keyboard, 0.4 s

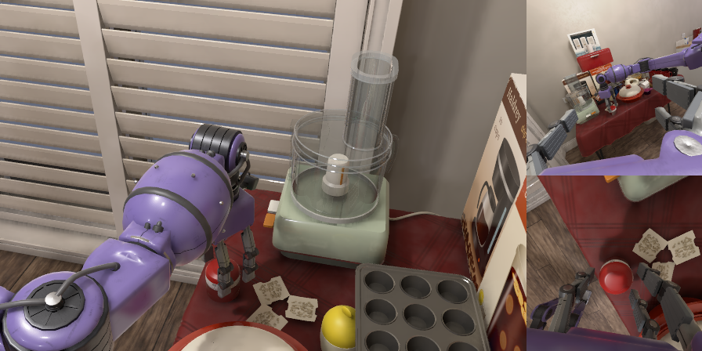R -53 669 634, 0 100 0, 65 0 -76, 73. L -510 374 813, 83 7 -56, -56 9 -82, 128. Camera 1473, 2 59 80, 100 -3 0

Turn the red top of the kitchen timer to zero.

R> a3 r41 s2 i1 l1 z22
